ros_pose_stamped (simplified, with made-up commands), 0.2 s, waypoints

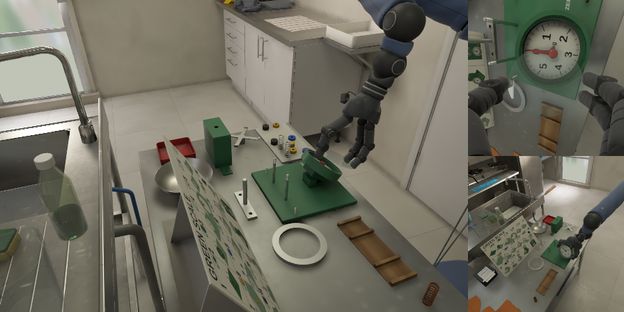R 651 -233 130, 44 4 -90, -90 -5 -44, 103, tips 0 -65 177, 15 61 178, -15 61 178. Base. Camera 1150 414 650, -25 -79 -55, -95 32 -3
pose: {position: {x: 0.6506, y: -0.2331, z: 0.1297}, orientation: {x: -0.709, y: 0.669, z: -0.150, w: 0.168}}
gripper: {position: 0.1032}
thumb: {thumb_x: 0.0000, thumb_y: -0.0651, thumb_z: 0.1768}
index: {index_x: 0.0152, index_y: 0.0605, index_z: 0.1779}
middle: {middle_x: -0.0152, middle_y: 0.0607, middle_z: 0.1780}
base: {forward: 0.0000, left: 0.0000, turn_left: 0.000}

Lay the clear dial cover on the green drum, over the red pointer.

pose: {position: {x: 0.6516, y: -0.2736, z: 0.1108}, orientation: {x: -0.681, y: 0.683, z: -0.184, w: 0.191}}
gripper: {position: 0.0889}
thumb: {thumb_x: 0.0000, thumb_y: -0.0543, thumb_z: 0.1771}
index: {index_x: 0.0152, index_y: 0.0528, index_z: 0.1780}
middle: {middle_x: -0.0152, middle_y: 0.0522, middle_z: 0.1780}
